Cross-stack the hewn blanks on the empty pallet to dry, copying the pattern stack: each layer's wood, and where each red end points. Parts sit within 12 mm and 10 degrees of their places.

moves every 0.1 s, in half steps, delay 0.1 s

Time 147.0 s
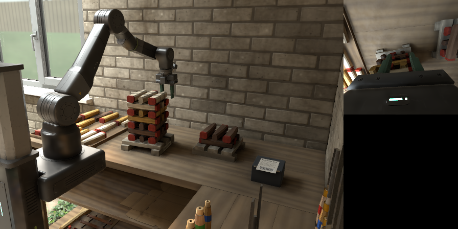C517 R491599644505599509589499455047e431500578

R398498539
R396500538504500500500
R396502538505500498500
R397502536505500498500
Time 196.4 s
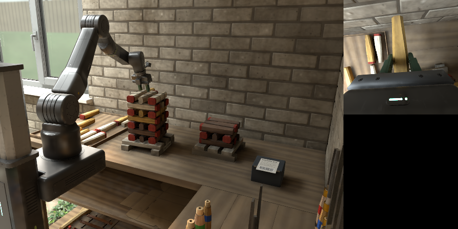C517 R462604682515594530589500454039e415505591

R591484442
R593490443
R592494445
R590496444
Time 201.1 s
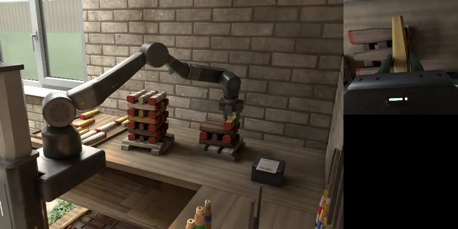C517 R575620596515594531590501456047e481533557

R496496500
hold
hold
R496478498
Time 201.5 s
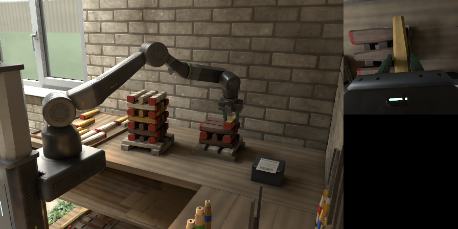C517 R574620597515594531590501456047e480532557

R496454500
R487430503499494497500
R475420510498484499500
R450422520499474502500
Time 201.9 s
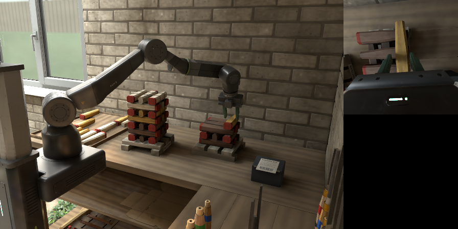C517 R573611597515594531590500457047e478528557

R427434531499466502500
R412446539498462499500
R405454540498462499500
R402462541497462501500
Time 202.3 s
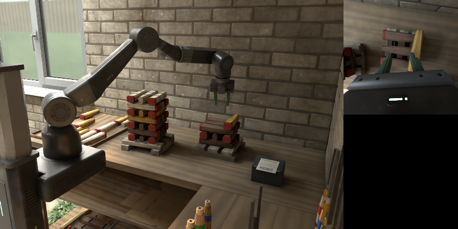C517 R559597603507594533598500480047e469516557

R402466541497462501500
R401470543499464502500
R399470542499464502500
R399470542498462499500
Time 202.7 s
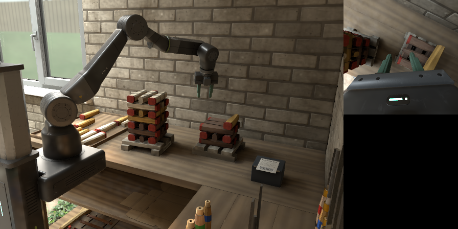C517 R538590612498595532600500508047e457505559

R399472542498462499500
R400474540497462501500
R402474541497462501500
R399476542498464499500
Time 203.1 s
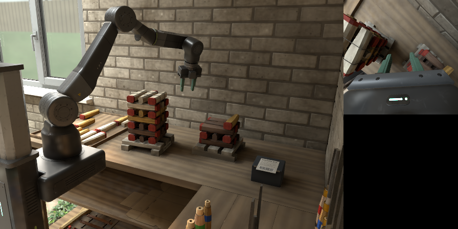C517 R517584622489595528593500536047e446498561

R397480541498464499500
R399484542500462500500
R401488543500462500500
R400492540498462499500
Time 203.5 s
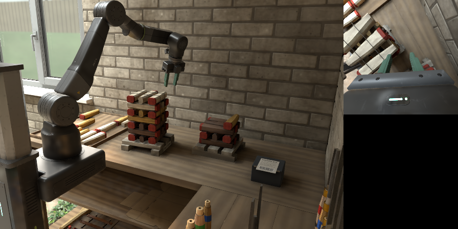C517 R495580631483596523579500561047e435493564

R398494539498462499500
R399496542500464500500
R399500542500464500500
R400504540498462499500
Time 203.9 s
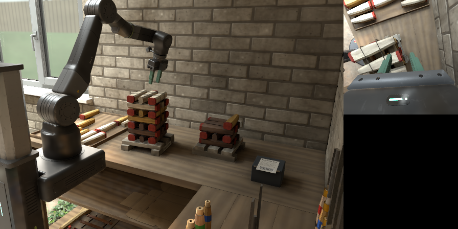C517 R473579640478596517559500581047e425491567

R400510540498462499500
R405522540501464498500
R408532537501464498500
R411542536500462500500
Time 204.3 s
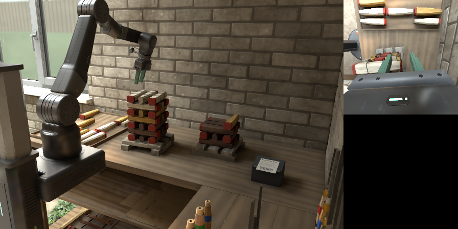C517 R451581650475596509534500594047e417491572

R413548537500462500500
R415552536501464498500
R419554534501464498500
R419556534501462498500
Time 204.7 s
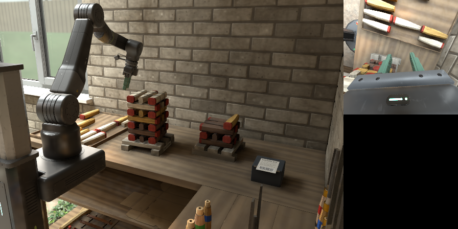C517 R432592658475597501505500600047e410495581

R419556534501462498500
R419558534501464498500
R422558533501464498500
R422558533501464498500
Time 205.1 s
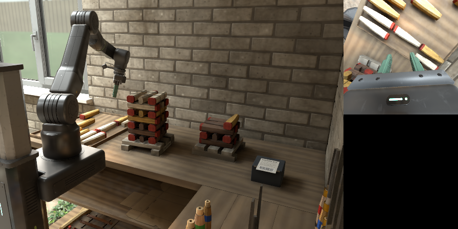C517 R414605666477597494477500597047e402503592

R422558533503464499500
R422558535503462499500
R423558534501462498500
R422558533500464500500
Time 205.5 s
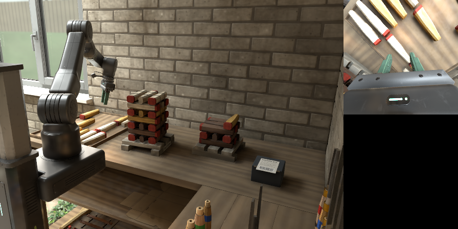C517 R397618674481597489450500587047e392513602

R422558533502464501500
R422558535503462499500
R423558534503462499500
R426556533503464499500
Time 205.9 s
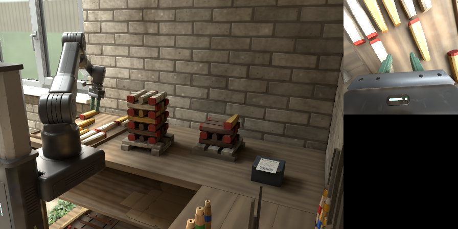C517 R379632682486598484428501569047e381527611

R430552533503466499500
R444542524502472501500
R461530516502480501500
R481512506502488501500
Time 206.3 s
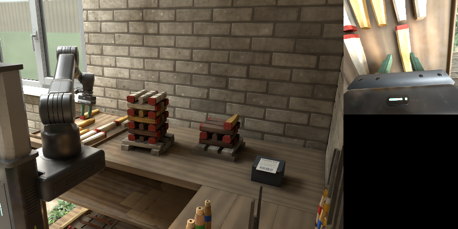C517 R364643689491598482412501548047e371543616

R496502500
hold
hold
hold
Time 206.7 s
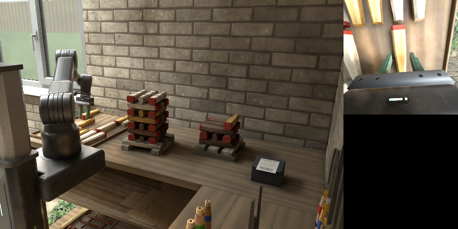C517 R362645690491598482410500544047e369546617

hold
R502498496
R504498497
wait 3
R499514493
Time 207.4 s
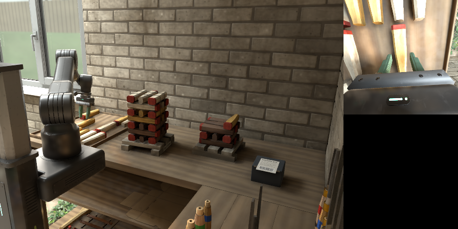C517 R362645690491598482410500544047e370546617

R496532489
R496544489
R496544489
R498530490
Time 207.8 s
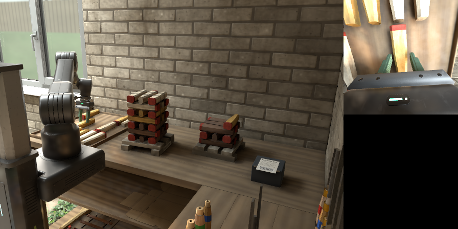C517 R361653689491598482410500544047e369549618

R498516495
R500506496
hold
hold
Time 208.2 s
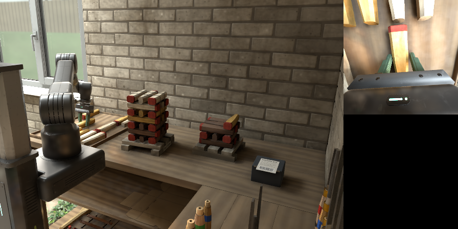C517 R361657688491598482410500544047e368551618

R501498498500500500479
hold
hold
hold
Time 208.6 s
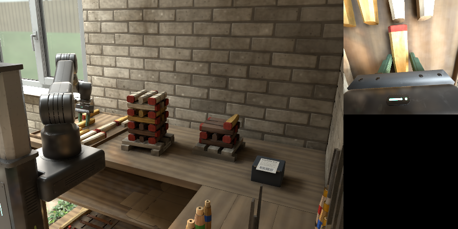C517 R361657688491598482410500544046e368551619

hold
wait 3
R501476498
R501452498
R506426496500506500500
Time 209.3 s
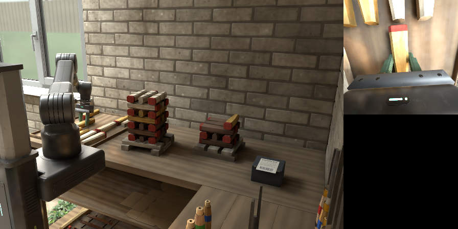C517 R361655688491598482410500544039e368550618

R514412494500514500500
R537412487500524500500
R560424483500534500500
R576436477500538500500
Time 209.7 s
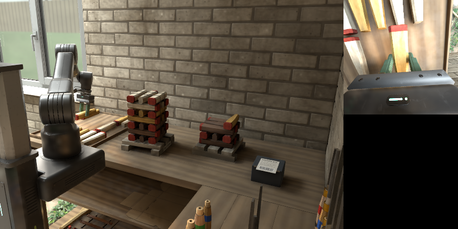C517 R365638687489598483415500553039e372537614

R581444475500538500500
R586450475500538500500
R588454474500538500500
R588458474500538500500
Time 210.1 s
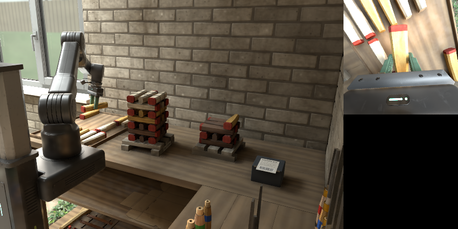C517 R382626682485598487434500575039e383523608

R588458474500538500500
R591460473498538499500
R591460473498538499500
R590460475501538498500
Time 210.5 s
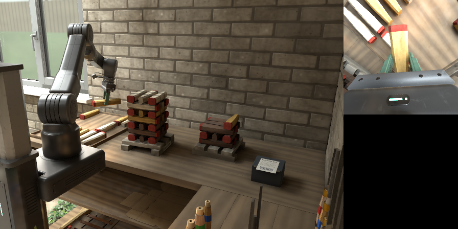C517 R402617677481598492459500591039e395514602

R590460475501538498500
R591462473500538500500
R593464474500538500500
R593466474500538500500
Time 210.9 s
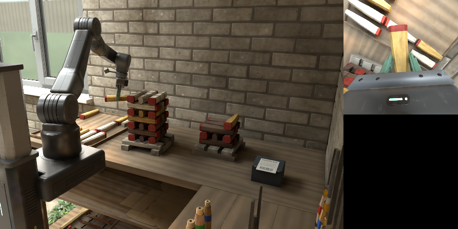C517 R422609672480598498487500599039e405508596

R593466474500538500500
R596468473500538500500
R596472473500538500500
R596480472500538500500
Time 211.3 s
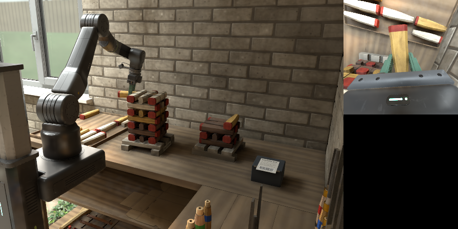C517 R443602667480598503517500599039e415504590

R596486472501538498500
R596490472501538498500
R596494472500538500500
R597498470498538499500
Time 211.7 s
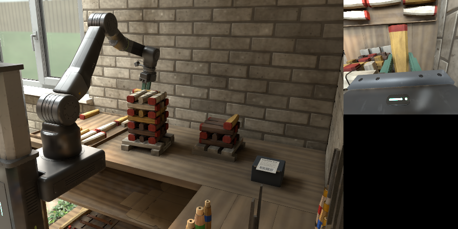C517 R464599661482598509545500589039e424504586

R596498467498538499500
R594498464500538500500
R594500459501538498500
R591502456501538498500
